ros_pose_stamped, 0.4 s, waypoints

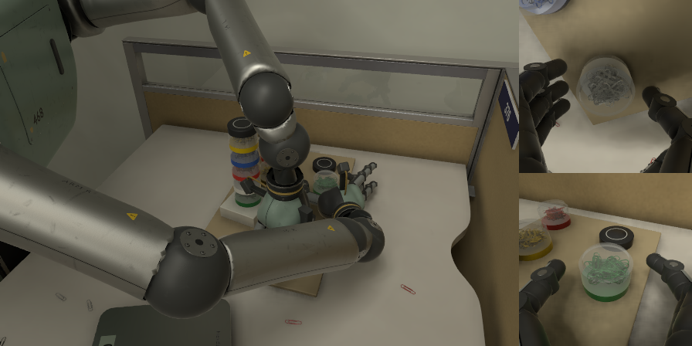R 620 99 45, -8 98 -19, 99 9 7, 83, tips 0 -51 145, 23 101 131, 0 50 147, -23 101 131. L 509 -105 44, 0 1 -100, 74 68 0, 75, tips 0 48 145, 23 -45 147, 0 -45 147, -23 -45 147. Base. Camera 468 -632 609, 0 81 -59, 100 -4 -5
right_pose: {position: {x: 0.6196, y: 0.0994, z: 0.0453}, orientation: {x: -0.505, y: -0.584, z: -0.447, w: 0.451}}
right_gripper: {position: 0.0830}
right_thumb: {thumb_x: 0.0000, thumb_y: -0.0510, thumb_z: 0.1446}
right_index: {index_x: 0.0230, index_y: 0.1006, index_z: 0.1310}
right_middle: {middle_x: 0.0000, middle_y: 0.0496, middle_z: 0.1467}
right_ring: {ring_x: -0.0230, ring_y: 0.1010, ring_z: 0.1307}
left_pose: {position: {x: 0.5091, y: -0.1046, z: 0.0441}, orientation: {x: -0.402, y: -0.916, z: -0.003, w: 0.001}}
left_gripper: {position: 0.0753}
left_thumb: {thumb_x: 0.0000, thumb_y: 0.0477, thumb_z: 0.1448}
left_index: {index_x: 0.0230, index_y: -0.0454, index_z: 0.1466}
left_middle: {middle_x: 0.0000, middle_y: -0.0454, middle_z: 0.1466}
left_ring: {ring_x: -0.0230, ring_y: -0.0454, ring_z: 0.1466}
base: {forward: 0.0000, left: 0.0000, turn_left: 0.000}

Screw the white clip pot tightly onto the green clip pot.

right_pose: {position: {x: 0.6197, y: 0.1034, z: 0.0413}, orientation: {x: -0.502, y: -0.588, z: -0.452, w: 0.446}}
right_gripper: {position: 0.0786}
right_thumb: {thumb_x: 0.0000, thumb_y: -0.0475, thumb_z: 0.1446}
right_index: {index_x: 0.0230, index_y: 0.1025, index_z: 0.1288}
right_middle: {middle_x: 0.0000, middle_y: 0.0461, middle_z: 0.1467}
right_ring: {ring_x: -0.0230, ring_y: 0.1025, ring_z: 0.1288}
left_pose: {position: {x: 0.5086, y: -0.1056, z: 0.0451}, orientation: {x: -0.402, y: -0.916, z: -0.003, w: 0.001}}
left_gripper: {position: 0.0717}
left_thumb: {thumb_x: 0.0000, thumb_y: 0.0447, thumb_z: 0.1448}
left_index: {index_x: 0.0230, index_y: -0.0419, index_z: 0.1466}
left_middle: {middle_x: 0.0000, middle_y: -0.0419, middle_z: 0.1466}
left_ring: {ring_x: -0.0230, ring_y: -0.0419, ring_z: 0.1466}
base: {forward: -0.0001, left: 0.0001, turn_left: 0.000}
